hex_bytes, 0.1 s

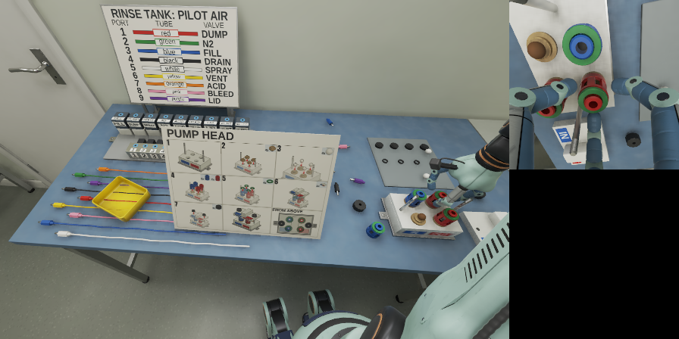R 517 517 298, -1 100 0, 68 0 73, 45, tips 0 -30 146, 27 15 147, -26 15 146. Base. Head -10 53. Camera 610, 0 80 60, 100 0 0

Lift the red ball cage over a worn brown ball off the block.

800800800800800800B0B8008178007E57F18008227F67FF800800800800800
